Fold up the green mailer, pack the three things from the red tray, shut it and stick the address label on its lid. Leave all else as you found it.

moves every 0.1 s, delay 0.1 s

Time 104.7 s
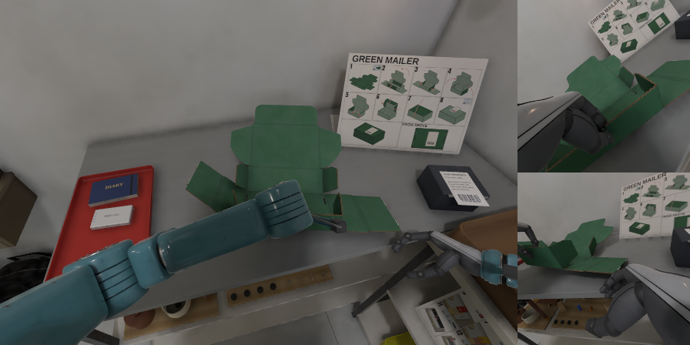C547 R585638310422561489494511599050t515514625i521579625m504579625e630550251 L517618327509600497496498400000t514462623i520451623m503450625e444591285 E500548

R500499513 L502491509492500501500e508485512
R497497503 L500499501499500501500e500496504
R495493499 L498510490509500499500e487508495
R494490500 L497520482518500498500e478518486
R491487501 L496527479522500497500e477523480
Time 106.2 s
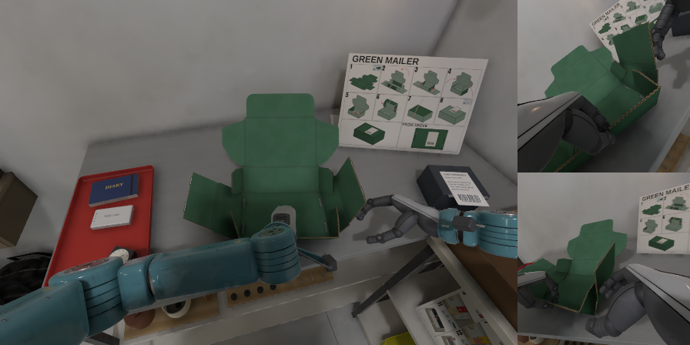C547 R557619320422561489495511599050t515514625i521579625m504579625e629544256 L517632321514599510497511401000t515464624i520452622m507450624e437596279 E500548

R472503504
R480504504
R487503503i500502501
R501495500i501503501
R517488498i501504501
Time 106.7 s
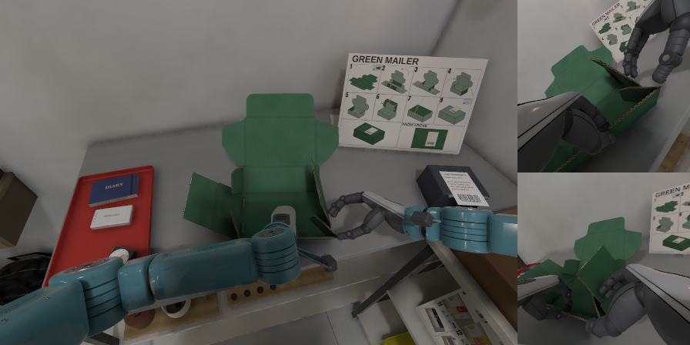C547 R544620323422561489495511599050t515514625i521578625m504579625e626549262 L517632321514599510497511401000t515464624i520452623m508450624e437596279 E500548

R534484496
R546484494e512475475
R551485494e512482469 L499506499
R550487493i500499500e510492467
R539483495i499498500e508499467
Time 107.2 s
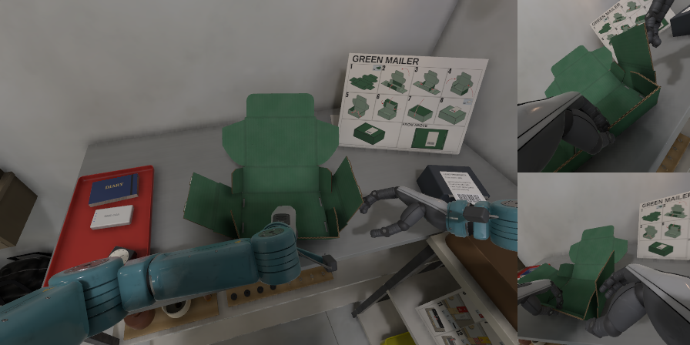C547 R562611320422561490495510599052t515514625i522582626m504579625e631538251 L517632321514598510497511401000t515464624i520452623m508450624e437596279 E500548

R526481496
R514487498
hold
hold
hold
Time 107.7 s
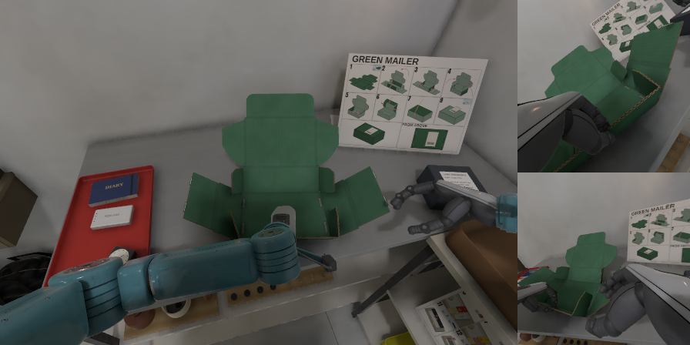C547 R574605318422561489495511599051t515514625i521580626m504580625e633539240 L517632321514598510497511401000t515464624i520452623m508450624e437596279 E500548

hold
hold
hold
R500500500
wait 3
R500500501
R500499503501500500500
R500497508503501499500
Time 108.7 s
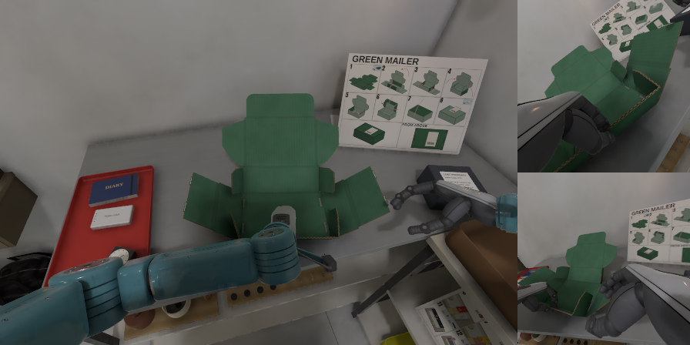C547 R574605317422561489495511599051t515514625i521580626m504580625e633539240 L517632321514598510497511401000t515464624i520452623m508450624e437596279 E500548

R500495513506502498500
R500493518508502498500
R501491523509503497500 Li499514493m497512494
R501490527511504496500
R500488530512504495500
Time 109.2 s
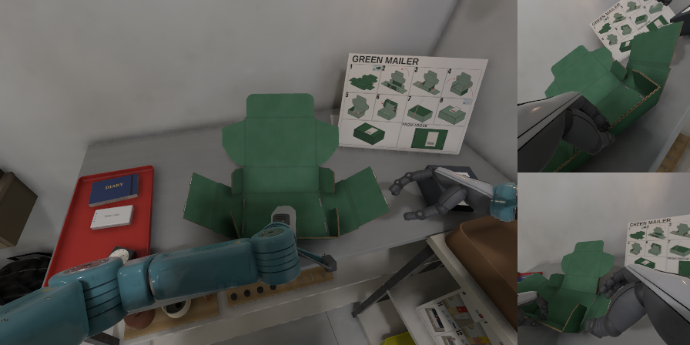C547 R575601326424565499498499600051t515514625i521580626m504580625e633538243 L517632321514598510497511401000t515464624i520452623m507450624e437596279 E500548

R500488534513505493500
R499488537513507492500
R499489538512508492500
R499490537510508491500
R498494536508509490500e493505520 Li497515492m500513493
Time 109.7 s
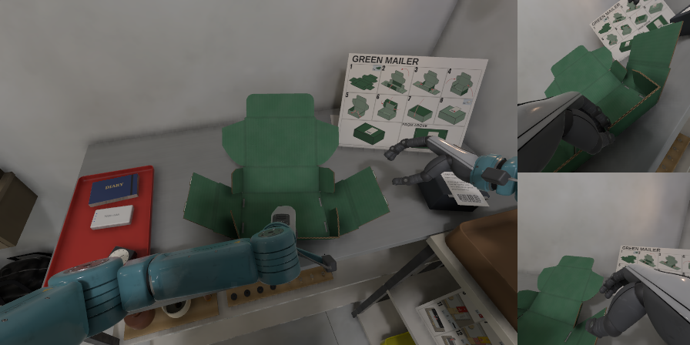C547 R575595345434572522507476597051t515514625i521580626m504580625e631538251 L517632321514598510497510401000t515463624i522452623m505450625e437596279 E500548

R496498534506509488500e492509521
R495505529502508487500e491514520
R493508524499506487500e490515520
R492512518496504485500e489516519
R490514513495500484500e488518518
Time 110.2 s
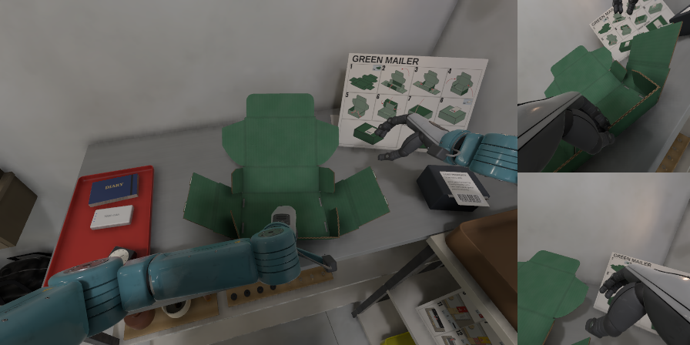C547 R574596362455582535514467593051t515514625i521580626m504580625e626543263 L517632321514598510496511401000t515463624i521451623m505450625e437596279 E500548

R490514509494496483500e487519517
R489513507494492482500e487518515
R490511506495488482500e487517514
R490509505497485482500e487516513
R491508504498483482500e487516511
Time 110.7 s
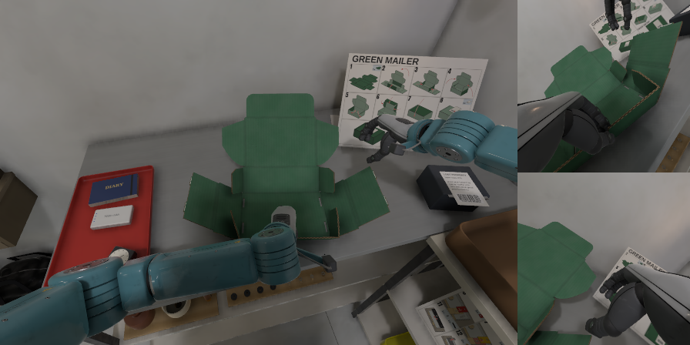C547 R569603367481595523495476597051t515514625i521580626m504580625e620552272 L517632321514598510496511401000t515463624i521451623m505450625e437596279 E500548

R492506504498482482500e486516511
R493505503498481483500e486516510
R493505502499480484500e486516509
R493506502499478486500e486516507
R493507501499478487500e485516507
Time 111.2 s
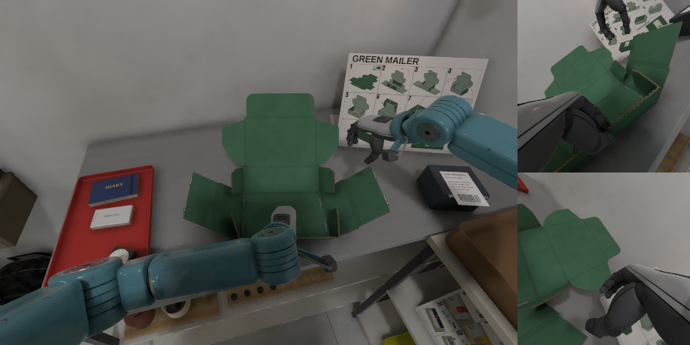C547 R566606368505598517457487589051t515514625i521580626m504580625e612561277 L517632321514598510496511401000t515463624i521451623m505450625e437596279 E500548

R493507500500478489500e486515506
R493507499500477491500e486515505
R493507498500477492500e486515504
R492507497501478494500e487514503
R492508497501478495500e487513502
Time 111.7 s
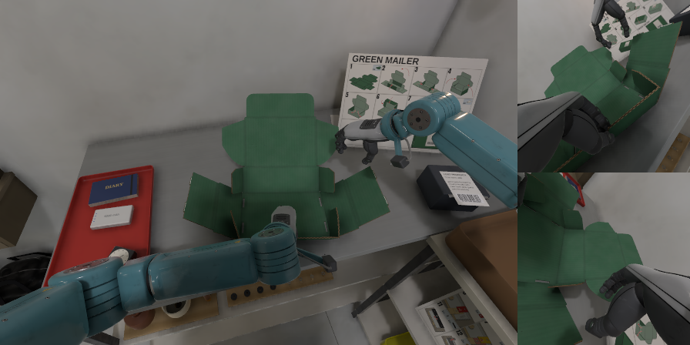C547 R562610368516597520423500563051t515514625i521580626m504580625e605569280 L517632321514598510496511401000t515463624i521451623m505450625e437596279 E500548

R493508497502479497500e488512501
R492508496503480498500e489512500
R492507496503481499500e489512500
R493506496503483500500e490511500 Lt502468484m500514492
R494507497503485501500e491509499
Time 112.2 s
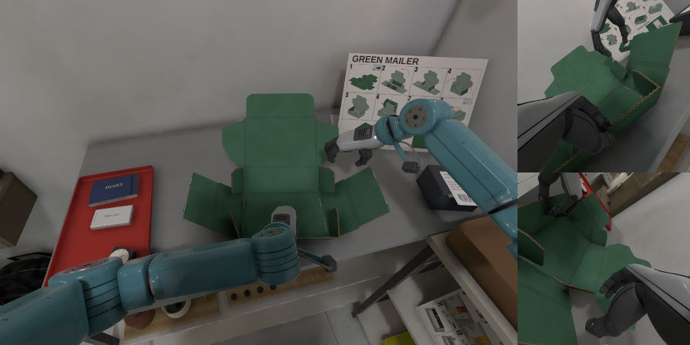C547 R557614366511595530404502529051t515514625i521580626m504580625e598576281 L517632321514598510496511401000t515463624i521451623m505450625e437596279 E500548

R494506497503486501500e491508499
R494505497503488501500e493507499 Lm499513493
R494504497503490501500e494506499
R496504498503492501500e495505499
R497503499502494502500e496504499 Lm498512493
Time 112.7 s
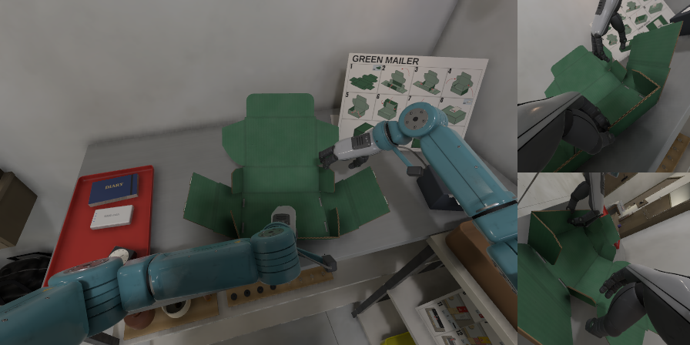C547 R554616364501593537400499505051t515514625i521580626m504580625e594581281 L517632321514599510497510401000t515463624i521451623m507450625e437596279 E500548

R498502499501496501500
R499501500501497500500 Lm498511494
R500501500
Lm496510495
hold
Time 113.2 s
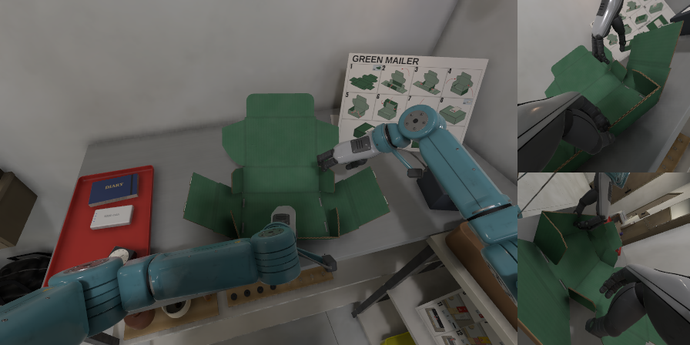C547 R552617363497592540400498497051t515514625i521580626m504580625e593582280 L517632321514599510497511401000t515464624i521452623m509449625e437596279 E500548

Lm498512493
R500501501t500502500i500497500m500498500 Lm502516490
R498505503t500505500i500495500m500495500 Lm503517489
R496510505i500495500
R494513505t500505500i500494500m500495501
